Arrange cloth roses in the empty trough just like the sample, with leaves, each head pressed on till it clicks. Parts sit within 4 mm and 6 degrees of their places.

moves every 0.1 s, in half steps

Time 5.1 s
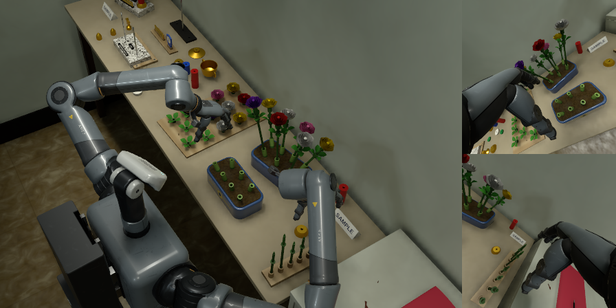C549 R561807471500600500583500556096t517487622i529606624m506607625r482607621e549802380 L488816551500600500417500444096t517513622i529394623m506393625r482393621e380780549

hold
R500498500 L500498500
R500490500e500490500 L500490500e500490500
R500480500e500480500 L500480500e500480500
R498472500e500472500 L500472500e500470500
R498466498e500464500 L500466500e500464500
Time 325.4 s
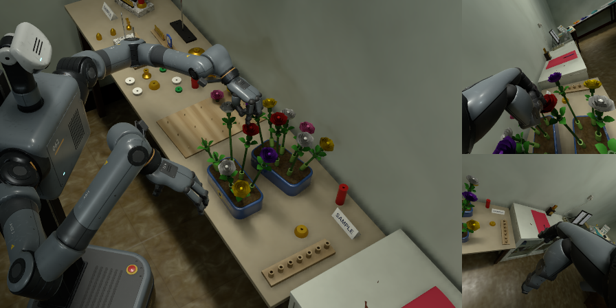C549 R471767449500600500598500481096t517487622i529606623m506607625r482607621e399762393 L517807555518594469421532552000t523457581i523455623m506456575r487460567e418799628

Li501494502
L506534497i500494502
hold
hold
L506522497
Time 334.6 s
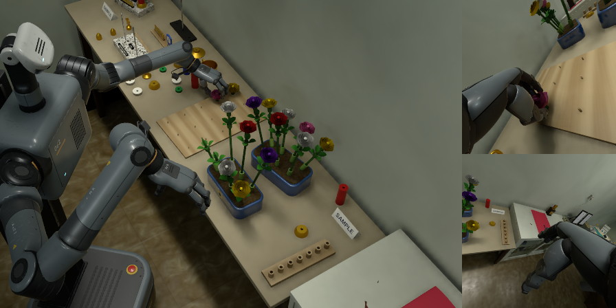C549 R472767449500600500598500480096t517487622i529606623m506607625r482607621e399762393 L489881663531595489411533532036t516476622i526424624m506423624r487460563e390822621

Lt503479494r500500497
L500496500t503479494r500500497
L500478500
L500456498500504500500i499512498r500499498
L500432486502514498500e480480518
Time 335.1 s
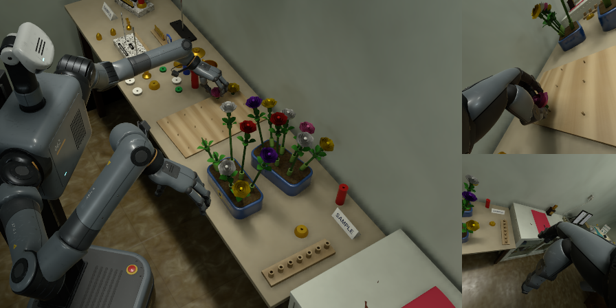C549 R473767449500600500598500480096t517487622i529606623m506607625r482607621e399762393 L489877663531595489411533533033t517475622i526426624m506425624r487460559e388821622

L499418470504524496500t503478494i499514497m500512497r500499499
L498416450504528496500
L496426432504530496500t503478494r500499499
L497436420503530494500
L494444412501530494500
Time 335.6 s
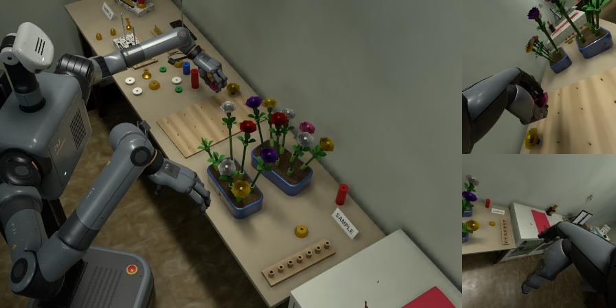C549 R472767449500600500598500480096t517487622i529606623m506607625r482607621e399762393 L488855648532594485424534555031t517474622i526427624m506426624r487458557e381818625

L491452406502532496500
L491458404502532496500
L491460404502530496500
L489460403504530496500e488496503
L485460403504530496500e491494505
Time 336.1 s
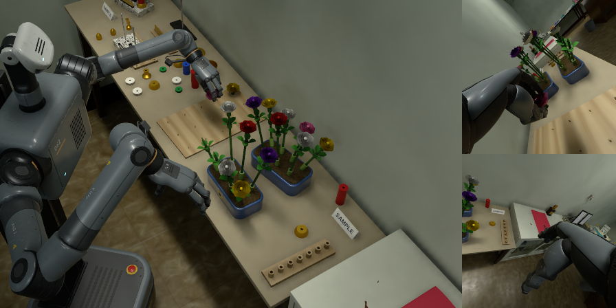C549 R472767449500600500598500480096t517487622i529606623m506607625r482607621e399762393 L485843622531593480444535575031t517474622i526427624m506426624r487458557e376818625

L485460405502530496500e496496502
L483458405502530496500e502496502
L483460405503532494500e504496504
L483460405503532494500
L485462403502530496500
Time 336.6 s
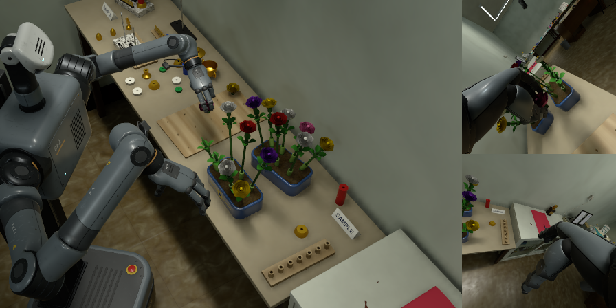C549 R472767449500600500598500480096t517487622i529606623m506607625r482607621e399762393 L480832596529592475470534589031t517474622i526427624m506426624r487458557e376817626

L487464403502530496500
L491468400502530496500
L497472400504530496500
L501476399504530496500
L505482399504530496500
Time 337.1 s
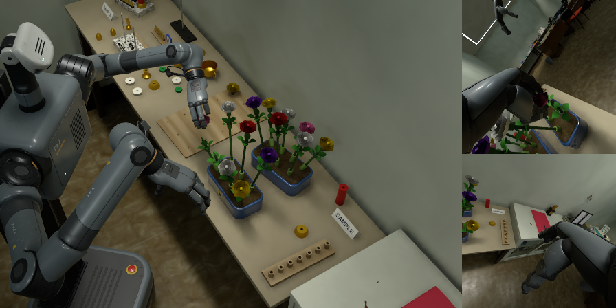C549 R472767449500600500598500480096t517487622i529606623m506607625r482607621e399762393 L477824569524592470498531595031t517474622i526427624m506426624r487458557e388815627

L511486398501528494500
L514490408502524496500
L512496424502518496500
L511506452500510498500
L508514479
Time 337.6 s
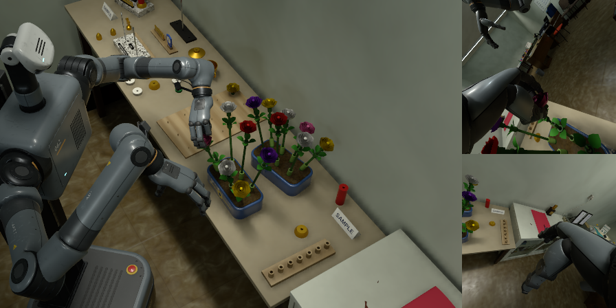C549 R473767449500600500598500480096t517487622i529606623m506607625r482607621e399762393 L480823547521592468517528594031t517474622i526427624m506426624r487458557e404815624

L504512496
hold
hold
hold
L513508507
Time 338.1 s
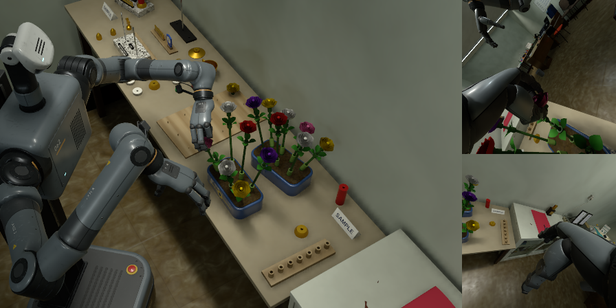C549 R472767449500600500598500480096t517487622i529606623m506607625r482607621e399762393 L481824546521592468517529594031t517474622i526427624m506426624r487458557e404815624

L524516515
L524522515
L519522510
L511514505
L502504502
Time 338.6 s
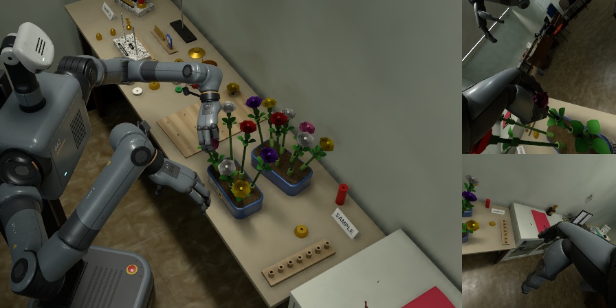C549 R473767449500600500598500480096t517487622i529606623m506607625r482607621e399762393 L486829549521592467517529594033t517475623i526426624m506425624r487458557e406816623

hold
hold
Lt502475493
L500502500
L500504500502500500500
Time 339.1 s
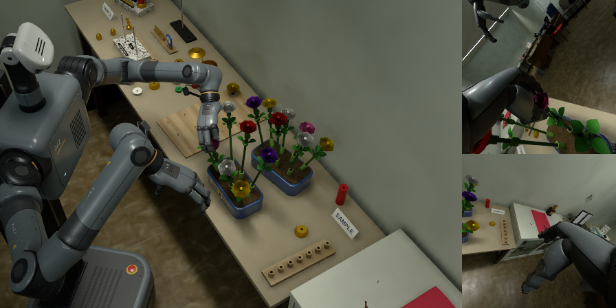C549 R472767449500600500598500480096t517487622i529606623m506607625r482607621e399762393 L486829549521592468517529594036t516478624i526426624m506425624r487458557e406816623

L500506500
L502506500
L502506500
L502506500
L502508500
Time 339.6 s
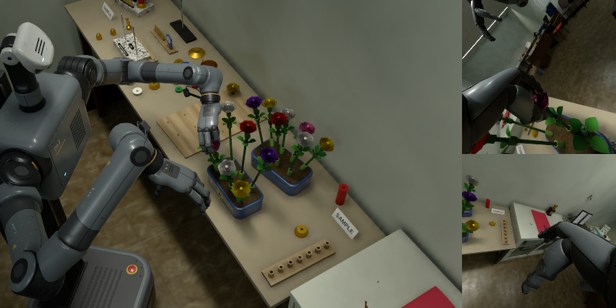C549 R472767449500600500598500480096t517487622i529606623m506607625r482607621e399762393 L486831549522592468517528594038t516479624i526426625m506424625r487458557e406816623

L502508500
L502510500
L502510502
L500500500
L500498500
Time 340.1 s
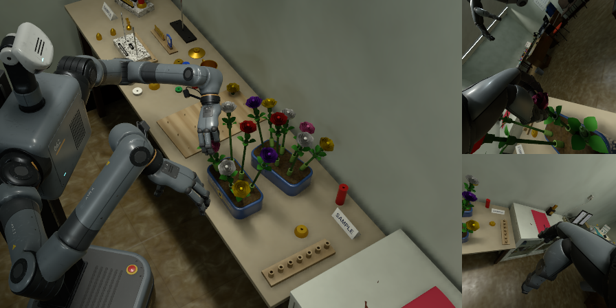C549 R472767449500600500598500480096t517487622i529606623m506607625r482607621e399762393 L486832549521592468517528594039t515479624i526425625m506423625r487458557e406817622

hold
hold
hold
Lt505472492i499515497
hold
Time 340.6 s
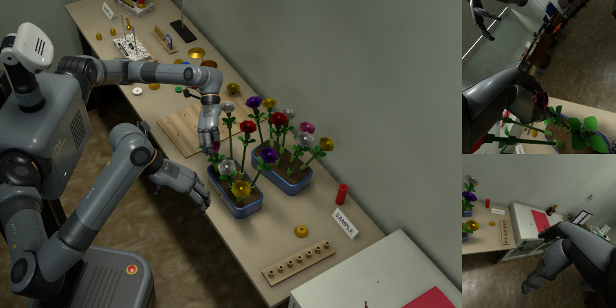C549 R472767449500600500598500480096t517487622i529606623m506607625r482607621e399762393 L486832549521592468517528594039t516479624i526425625m506423625r486458557e406816622

L502504500
L502510500
L502516500
L504520502
L506516501
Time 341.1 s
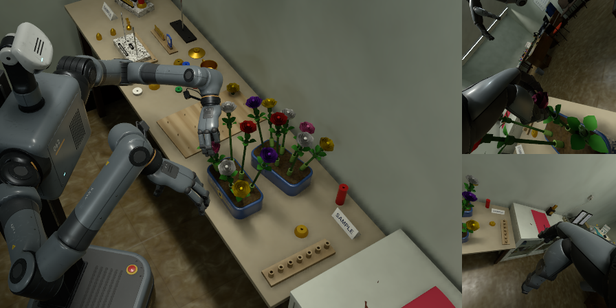C549 R472767449500600500598500480096t517487622i529606623m506607625r482607621e399762393 L487833549522592468518529594039t517478624i526424625m506422625r487458557e406817622

hold
L504514502
hold
Lt502479495i499513498m500513497
L502506500t501492498i500505499m500505499
L500498500t500501500i500499500m500499500
L500496500t500501500i500499500
Lt500501500i500498500m500498500
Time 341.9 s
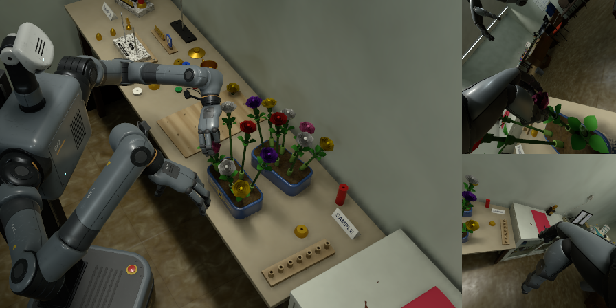C549 R473767449500600500598500480096t517487622i529606623m506607625r482607621e399762393 L487833549521592468517529594043t517480624i526422625m506420625r487458557e406817622

Lt500501500i500498500m500498500
L498496500t500505500i500495500m500495500r500500501
L494482505t500512500i501492500m500492500r500501505
L493466511t500510500i501494500m500494500
L490458515i500498500m500498500r500501505
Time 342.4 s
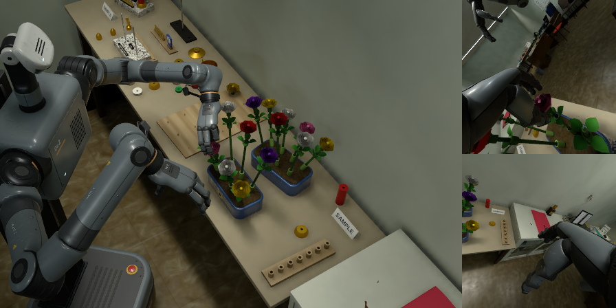C549 R472767449500600500598500480096t517487622i529606623m506607625r482607621e399762393 L486829550522592468517528594060t517490624i527414625m506413625r487459561e406816623

L490456517m500502500r500501505
L490464521498496502500
L491478529498490502500r500501503
L488488552498482502500
L482492576496472502500r500500501
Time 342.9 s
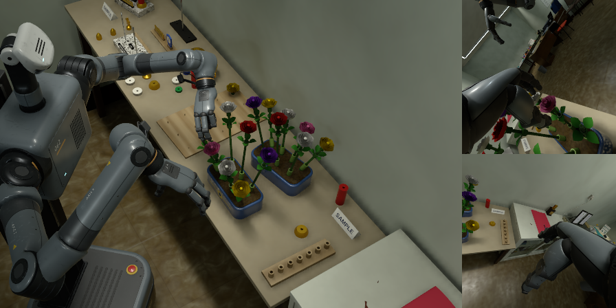C549 R473767449500600500598500480096t517487622i529606623m506607625r482607621e399762393 L483821558523592469510529595061t517492624i527415625m506414625r487460566e400814626

L482494591496466502500
L482496595496462502500
L485496596494462505500
L487496596494464505500
L489498596496464504500
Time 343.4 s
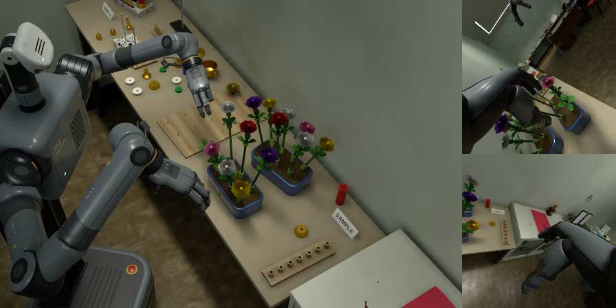C549 R472767449500600500598500481096t517487622i529606623m506607625r482607621e399762393 L479819581529592473480534592061t517492624i527415625m506415625r487460567e380816627

L491498596496462504500
L497500595496462502500
L503504596496464502500
L511510593496464504500
L518516593496462504500
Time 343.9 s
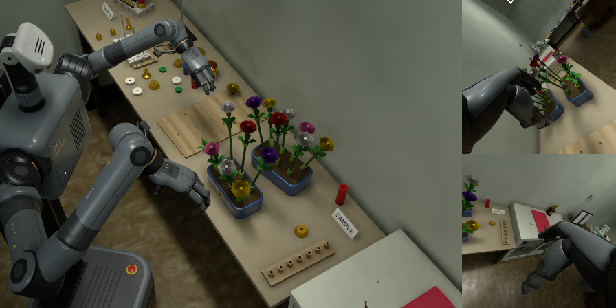C549 R472767449500600500598500480096t517487622i529606623m506607625r482607621e399762393 L479820610535592481446537576061t517492624i527415625m506415625r487460567e371817625

L526524588496462502500
L530532585496462502500e502498502
L531538583496462504500
L529542581496464504500
L527544579496464502500
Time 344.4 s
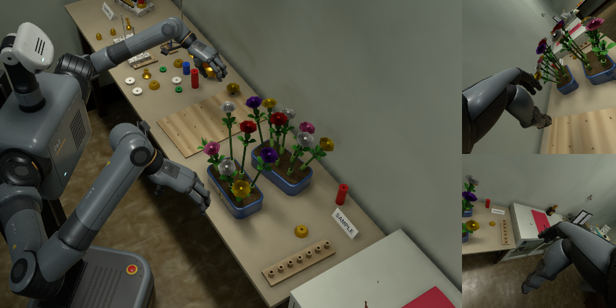C549 R472767449500600500598500480096t517487622i529606623m506607625r482607621e399762393 L487829634537592489422537551061t517492624i527415625m506415625r487460567e372817625

L523546580498462502500
L521550578498462502500
L519552578496462502500
L519556576496462502500
L518558574496462502500
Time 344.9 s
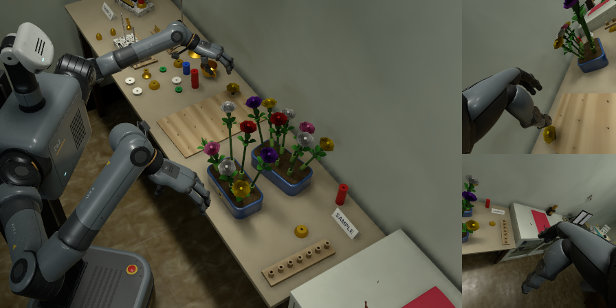C549 R472767449500600500598500480096t517487622i529606623m506607625r482607621e399762393 L493842656536593498409536519061t517492624i527415625m506415625r487460567e376820623

L520562568496462502500
L521568562498462504500
L522574550498464504500
L524576538498466502500
L523568522498474502500
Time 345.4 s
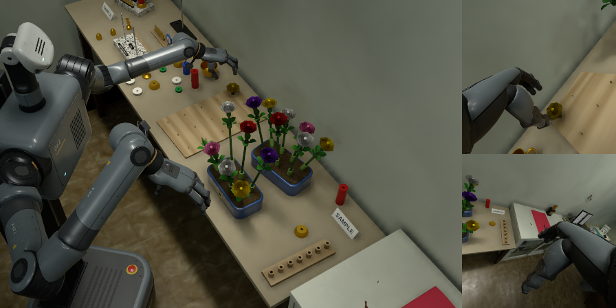C549 R472767449500600500598500480096t517487622i529606623m506607625r482607621e399762393 L498861672532594505407533486061t517492624i527415625m506415625r487460567e385824619

L519550508500486500500
L512528501
L504508500502498500500
hold
hold
